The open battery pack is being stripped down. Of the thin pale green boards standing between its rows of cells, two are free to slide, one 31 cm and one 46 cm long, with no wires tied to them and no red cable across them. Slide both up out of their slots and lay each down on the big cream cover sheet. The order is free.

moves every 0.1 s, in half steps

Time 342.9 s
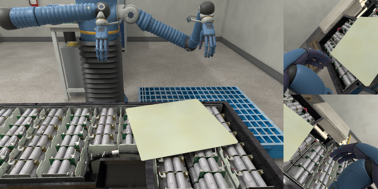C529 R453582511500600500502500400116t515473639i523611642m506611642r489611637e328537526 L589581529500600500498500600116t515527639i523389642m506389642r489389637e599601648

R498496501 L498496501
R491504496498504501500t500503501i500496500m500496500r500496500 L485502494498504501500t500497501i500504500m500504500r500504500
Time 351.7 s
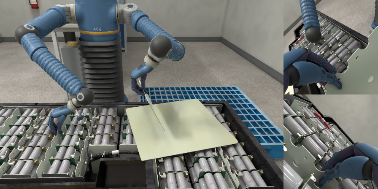C529 R396659448474596496404474487003t515529644i524548643m506547642r490548638e348557523 L507606455519597512598481495000t516465644i522451642m507454642r490456637e554584555

Rt501519499i498494496m500499498 L598514500507496467500e527450503
Rt502528496i497489494m500496497 L600514499505494468500e521460505
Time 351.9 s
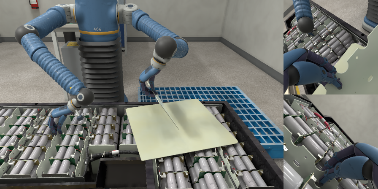C529 R396659448474596496404474487000t515533644i523549642m506548641r489546638e348557523 L518608455531594515595469496000t516465644i522450642m507454642r490456637e558578556

Rt502528495i497486493m500494496r500495497 L598518500504494470500e514476504
Rm500493496r501493497 L598520500504494470500e510484506
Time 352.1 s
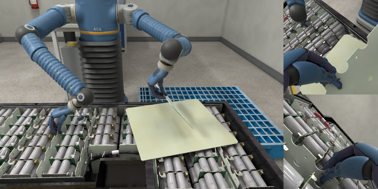C529 R397660448474596496404474487000t515535644i524549642m506548641r489546638e349557523 L530610455540590517591459498000t516465644i522450642m507454642r490456637e561575557

Ri496485493 L597522501503494473500e508488502
R498492501r501494497 L598524503503494473500e506490503
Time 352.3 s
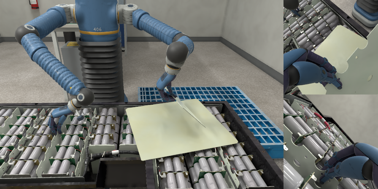C529 R397660448474596496404473487000t515535644i524548642m507547641r490546638e348558523 L541613455549585520587451499000t516465644i522450642m507454642r490456637e563574558

R498488501t503526496m499494497 L597526501503494473500
R498476501 L586534498502494474500
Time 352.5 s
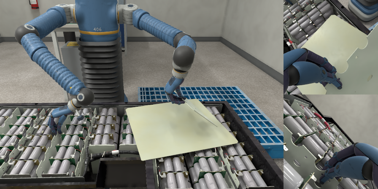C529 R397659448474596496404473487000t515534644i523548642m507547641r490546638e348557523 L549615455554581521583445500000t516465644i522450642m507454642r490456637e564573559

R497462502 L568546499503494476500t501475496i497517491m499508496r500501500
R497442504e499472498 L531556499502496483500
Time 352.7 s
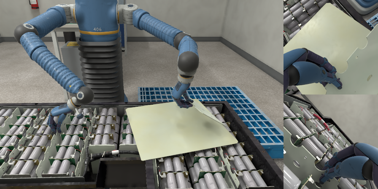C529 R396656447474596496404474487000t515534644i523548642m506547641r490546638e347555523 L560621455562575524577436502000t516465644i522450642m507454642r490456637e564573559

R497426504e497460499 L495560496
R499404503e493452499 L475560496
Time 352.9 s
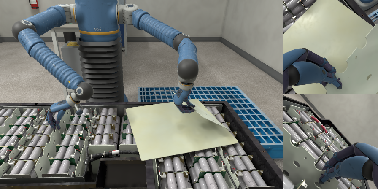C529 R396650448474596496404474487000t515535644i523548642m506547641r490546638e346550523 L561628454564573525575434502000t516465644i521450642m506454642r490456637e563576559

R499394503e489450501 L470556496
R499392503e494448501 L474554498499500503500
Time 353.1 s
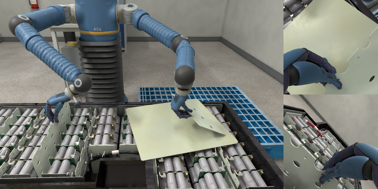C529 R396639448474596496404474487000t515535644i523548643m506547641r490546638e343544523 L558635453564573525575434502000t515465644i521451642m506454642r490455638e561579558

R500392500e497444504 L478550498498500505500i498516492r500504498
R501390502 L483546498497500506500
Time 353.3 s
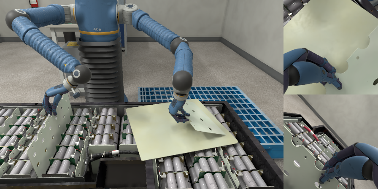C529 R396631448474596496404474487000t515535644i523548643m506547641r490545638e342537524 L556639453563573525575434502000t515465644i521451642m506454642r490455638e559581557

R499392503i497485492m500495498r500495497 L486536499497500506500
R497398504e498456505 L489520501
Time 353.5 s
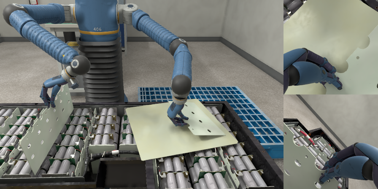C529 R397617448474597496404474487000t516535644i523549643m506547641r490545637e340531525 L555645453561575524577436503000t515466644i522450643m506453643r489454639e558583557

R498404501e503458505
R498420501e507462505
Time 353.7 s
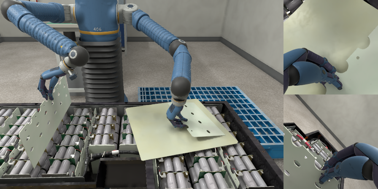C529 R396607448474597496404474487000t516535644i524548643m506547641r490545637e339525526 L554646452561575524577436503000t516466644i522450643m506453643r489453639e558584557

R499442503e512468505 Lr501507497
R498462501e515476503
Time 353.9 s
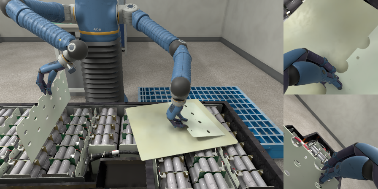C529 R396601448474597496404474487000t516535644i524548643m506547641r490545637e339521526 L554646452561575524577436503000t516466644i522450643m506453643r489453639e558584557

R499484503e515496498
Re510510497
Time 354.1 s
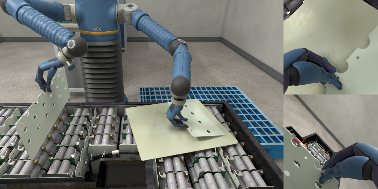C529 R396599448474597496404474487000t516535644i524548643m506547641r490545637e339519527 L554646453561575524577436503000t516466644i522450643m506453643r489454639e558584557

hold
hold
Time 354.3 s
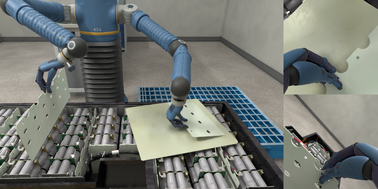C529 R396600448474597496404474487000t516535644i524548643m506547641r490545637e339520527 L554646452562575524577436503000t516466644i522450643m506453643r489454639e558585557

R525490504499498489500 L508488502493500516500t500487499i499509496m499505497r500504498e505496504
R554492507498496480500 L515486503488500527500t499500500i500500501m500501500r500499500
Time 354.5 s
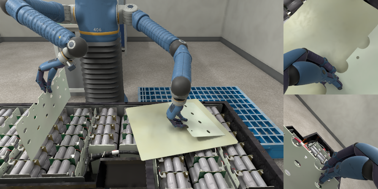C529 R398600448477597496404476487000t516535644i524549643m506547641r490545637e340520527 L554646452559577523579439504000t516466644i522449643m506453643r489453640e559584558

R580494508498494471500 L514490504486498533500t500501500i499500500m500499500
R594500509499492464500t501526495m499496498r500497498e525524491 L502502503489498534500i499500499
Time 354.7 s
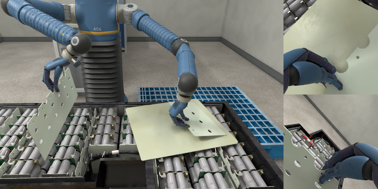C529 R407600449486599495402485485000t516535644i524549643m506547641r490545637e341521526 L555645452550585519585448507004t516468644i522446645m506451645r489451640e563584561

R600498507499492462500 L498504501489498534500t499500500m500500499r500501499
R601494508499492462500 L494500501489498534500t499500500i500503498m500500499r500501498
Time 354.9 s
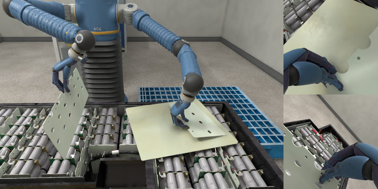C529 R419600449500600495402499482000t516535644i524549643m506547642r489545637e343522526 L555646452539590516591459509008t516470644i522443645m506450645r489449641e564585564

R601502508498494463500e526540490 L493504504490498531500t499503500i500500498m500497498r501498498
R602504507499494464500e534538491 L490502503489498526500t499506501i500498497m500489499r501495497
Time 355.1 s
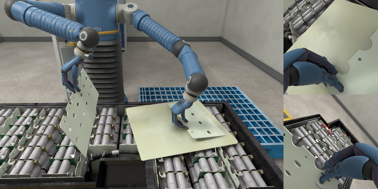C529 R431601450513599495403512479000t516535644i524549643m505547642r489545637e345526525 L554647452529595514594469511014t516473644i522441644m506446645r489445641e565588566

R603508509499492466500e538540490 L487500501492498523500t499509500i500495496m500488498r501490495
R602506507500492468500t501525496i495483491m500496498e542538493 L486488499492498518500t499511500i501491497m499488496r501489496
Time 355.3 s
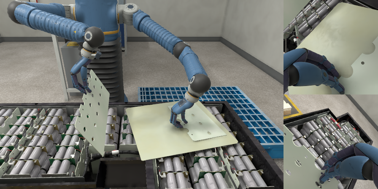C529 R442602450525597496405523477000t516535644i524549643m505547642r489545637e348529524 L552648452521597511597477513023t515477645i522440641m506438644r490442638e566590567

R601514508501494470500e551542493 L485468502t499507500i501493500m500494498r500491499
R602518507501494472500e556546494 L490442503t500502500i500498502m500499500r500496501
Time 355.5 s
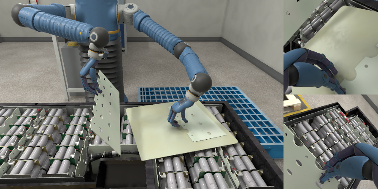C529 R451604451532595497408531475000t515536644i522550643m506548642r489545637e352533523 L551647452518598509597481514035t515483644i523434640m506433641r490435636e567590568

R602522507501494472500e561550494 L500418509
R601526508502494474500i498480490r500498500e564552496 L514406522498498501500
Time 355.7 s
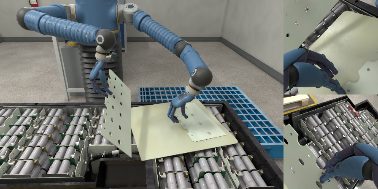C529 R466607452543590499413541473000t515536644i521551643m506547642r489544636e358537523 L550638452517598509597482514035t515484645i523434642m506433642r490433637e569588569

R602524507501494477500e569552501 L538410536497496499500m500501500
R602524507501494477500e573550503 L558426548497494499500
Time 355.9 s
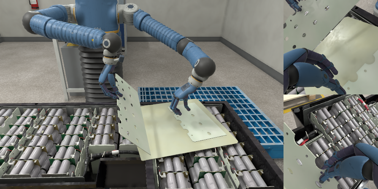C529 R477610452550586501417548472000t517536644i526549643m506548642r489545638e365541523 L554629455517598508597482515034t515483645i523434643m506434642r490433637e574584572

R602528507500494475500i493482490r501495498e575554504 L572446556497494499500
R600528507500496475500t500525496r501492496e573554508 L575452557496494497500
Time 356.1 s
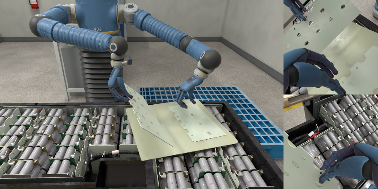C529 R489613453557582503422555470000t516536644i526549643m506548642r489547639e371546523 L562623461518598507597481518034t515483644i523434643m506434642r490433637e580582579

R591536507501496477500e570556511 L575452557496496497500
R574546505502496478500e561560512 L572454556496496497500
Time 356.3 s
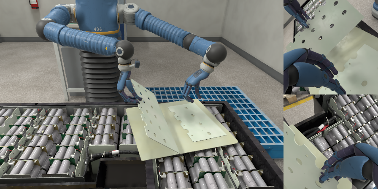C529 R499617454563577504427561470000t517536644i525551643m506548642r489544637e378551524 L570619467518598506596481519034t515483644i523434643m506434642r490433637e585580585

R538558499500496484500i494480489r501496498e540560510 L557464546496496497500
R502564495500498491500e516556507 L539472533497496499500
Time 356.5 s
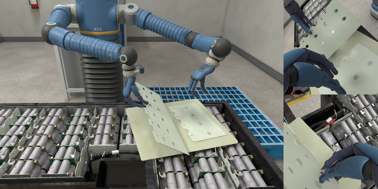C529 R505623454567574506431565469000t516536644i524550643m506548642r489544637e381556525 L577615472519598504596480521034t515483644i523434643m506434642r490433637e589578591

R477562495e497546504 L518482515
R470560496e497540502 L506490506
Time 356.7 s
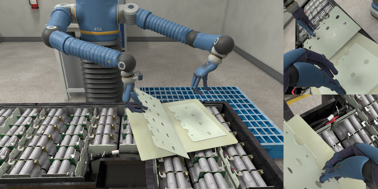C529 R503630453568573506432566469000t516536644i522550643m506548642r490545638e380561525 L579613474519598504596481522034t515483644i523434643m506434642r490433637e591577593

R473556497498500501500e505544504
R477550496497500504500e512558509
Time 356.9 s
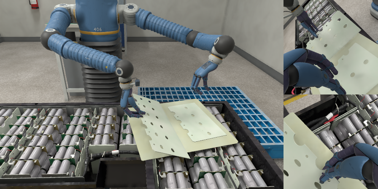C529 R501637452568573506432566468000t515536644i522550642m506548642r490546638e378564525 L579613474519598504596480522034t515483644i523434643m506434642r490433637e591577593

R481546499498500505500
R486542499499500507500 L497498504
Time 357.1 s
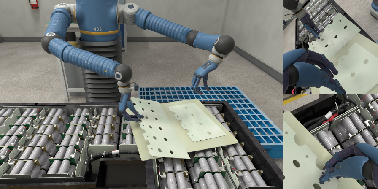C529 R499642452567574506431565468000t516535644i522550643m506548642r490546639e378570526 L579613474519598504596480522034t515483644i523434643m506434642r490433637e591577593

R491522500
Rt500525496i497481490
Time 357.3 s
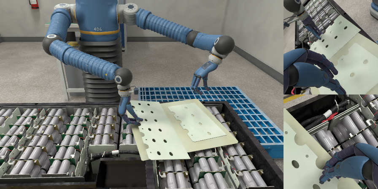C529 R498645452566575506430564468000t516535644i522551643m506549643r490547639e378571527 L579614474519598504596480522034t515483644i523434643m506434642r490433637e591577593

L498494501
hold
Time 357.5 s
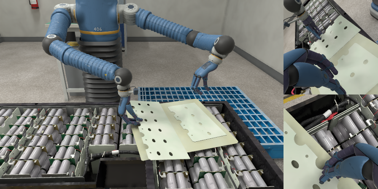C529 R498645452566575506430564468000t516535644i524551643m506548643r490547639e378571527 L579613474519598504596480522034t515483644i523434643m506434642r490433637e591577593

R498496501
R502496503498496508500t499513499i498490496m500498499r500496498
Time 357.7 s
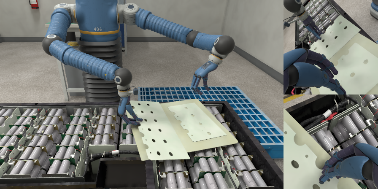C529 R498646452566575506430564468000t516535644i524551643m506549643r490547639e378571527 L579613474519598504596480522034t515483644i523434643m506434642r490433637e591577593

R507496508495490519500t499500500i499500500m500499500r500499500
R508496510492484527500t500499500i500500499m500501500r500501500
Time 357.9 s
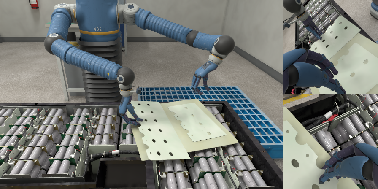C529 R498646452560580507427558464003t516533644i524553644m506550644r489548640e381570527 L579613474519598504596480522034t515483644i523434643m506434642r490433637e591577593

R504498507490482531500i500499499e568498515
R496500505490484531500t499500500i500499499m500501499r500500499e560512517
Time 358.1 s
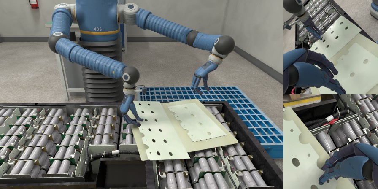C529 R498647453550586507424548457006t516532644i524555644m506551644r489550640e386568528 L580614474519598504596481522034t515483644i523434643m506434642r490433637e591577593

R491502505490484528500t500499500i499499499r500500499e553518517
R488500502489482526500t499496500i499502498m500504498r501504499e544512514 L497494502
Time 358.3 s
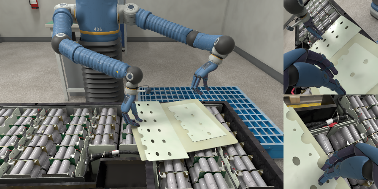C529 R497647453541591507422539451009t517531644i524556644m506553644r489552641e390570529 L579613474519598504596480522034t515483644i523434643m506434642r490433637e591577593

R488498502490482524500t499491501i499504498m500508498r501511499e536510512
R486498503490484519500t498487501i499507498m500511498r501512496e525516509
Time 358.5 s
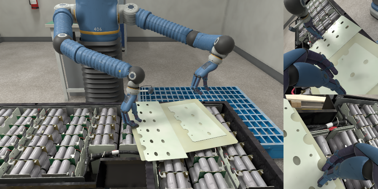C529 R495648453533594506423531445019t516525645i523559642m506560643r490559640e391570529 L579614474519598504596480522034t515483644i523434643m506434642r490433637e591577593

R483498502491484516500t498484500i499510499m500511497r500511496e516516507
R478484501492486511500t499492500i500506500m500507499r500506498
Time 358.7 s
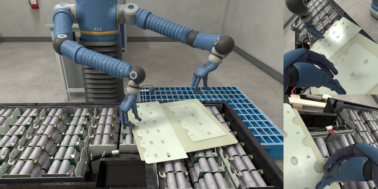C529 R493648453528596505425525439036t514515645i523566642m506567641r490566636e391571530 L579613474519598504596480522034t515483644i523434643m506434642r490433637e591577593

R466468501498490505500t500499499m500501500
R453450501500494500500m500498501r500500501
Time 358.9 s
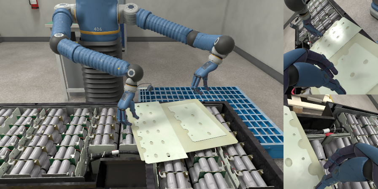C529 R489644453526596506426524437036t514516644i523566642m506567642r490567637e387570528 L579613474519598504596480522034t515483644i523434643m506434642r490433637e591577593

R444434501500494500500
R435424502500494500500e436464483
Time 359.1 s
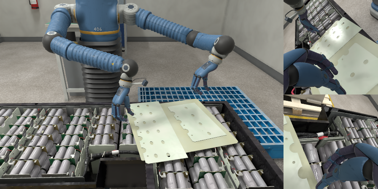C529 R483637453526596506428523435034t515518644i523566642m506566642r490567637e379567526 L579613474519598504596480522034t515483644i523434643m506434642r490433637e591577593

R435420502502492499500t500499500e432460485
R434420500502492499500t500499500e436464487
